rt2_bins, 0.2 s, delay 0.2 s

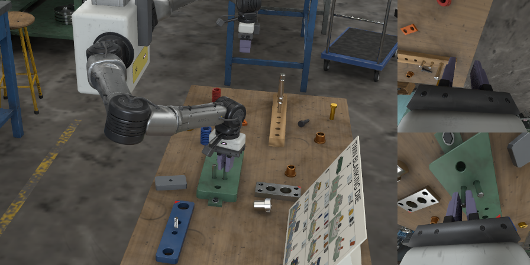R 427 -353 78, 0 0 -100, -97 26 0, 12. L 423 277 207, 0 1 -100, 0 100 1, 34. Base. Camera 547 -1825 1003, -12 87 -49, 99 15 3

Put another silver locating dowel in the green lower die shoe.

0 128 128 134 128 128 128 198 128 128 128 128 128 128 164 128 128 128
